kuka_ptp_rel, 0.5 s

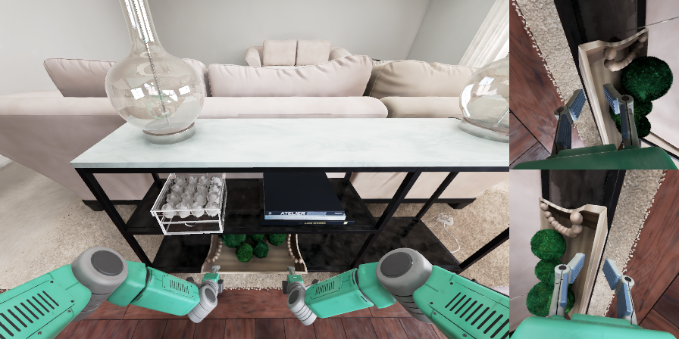R joints 52 9 47 62 -3 53 46, 504 -153 54, 74 -1 -68, -68 1 -74, 33. L joints 53 11 46 63 -6 51 46, 509 165 55, 74 -2 -68, 68 -1 74, 32. Torso joints 19. Base. Head 0 36. Camera 130 0 896, 81 0 -59, 0 -100 0

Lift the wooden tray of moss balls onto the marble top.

R: PTP_REL {A1 -2.35, A2 -2.23, A3 -0.03, A4 -7.18, A5 -0.45, A6 -3.90, A7 0.81}
R: GRIP(29.9)
L: PTP_REL {A1 -2.34, A2 -2.27, A3 0.01, A4 -7.21, A5 -0.55, A6 -3.91, A7 1.02}
L: GRIP(29.5)
